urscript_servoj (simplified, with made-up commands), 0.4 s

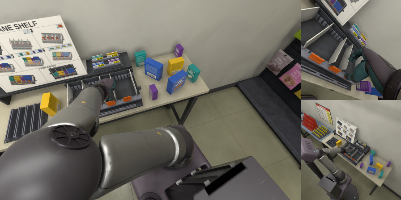R joints -90 37 -67 126 -17 15 58, 444 114 96, 4 -24 -97, 97 -21 9, 44, tips 15 17 124, 24 77 125, 7 76 125, -10 41 64, -22 40 58. Torso joints 704. Base. Camera 0 123 693, 45 -24 -86, -47 -88 0
servoj([-1.5681, 0.6387, -1.1779, 2.1976, -0.2946, 0.2656, 1.0168])
rq_move(137)
set_thumb([0.015, 0.017, 0.124])
set_index([0.024, 0.077, 0.125])
set_middle([0.007, 0.076, 0.125])
set_ring([-0.010, 0.041, 0.064])
set_little([-0.022, 0.040, 0.058])
set_torso([0.704])
set_base([0.000, 0.000, 0.0000])

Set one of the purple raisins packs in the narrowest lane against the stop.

servoj([-1.2539, 0.5010, -1.1827, 2.1758, -0.2664, 0.2524, 0.9369])
set_middle([0.007, 0.077, 0.125])
set_ring([-0.010, 0.040, 0.066])
set_little([-0.021, 0.039, 0.060])
